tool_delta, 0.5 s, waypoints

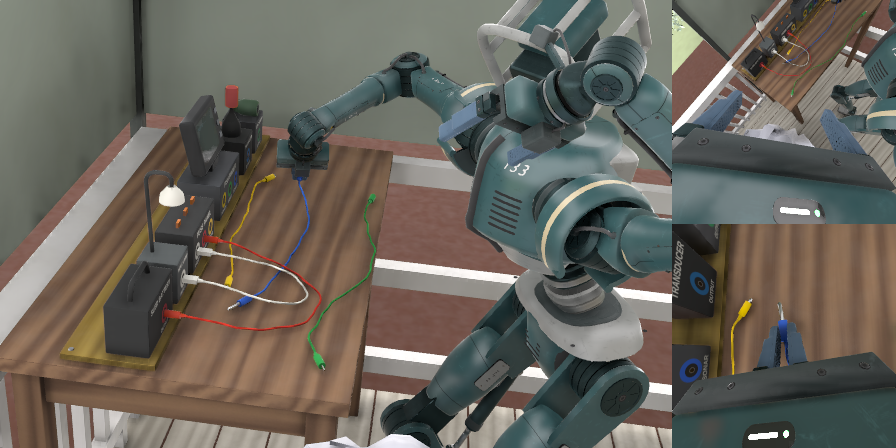R -21 876 1903, -5 77 63, 100 1 6, 11. L 221 446 1098, -53 67 51, 84 39 37, 110. Base. Camera 1747, 3 46 89, 100 -7 0

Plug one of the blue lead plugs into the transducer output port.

R703519514541504453490 L500500500 B500500500
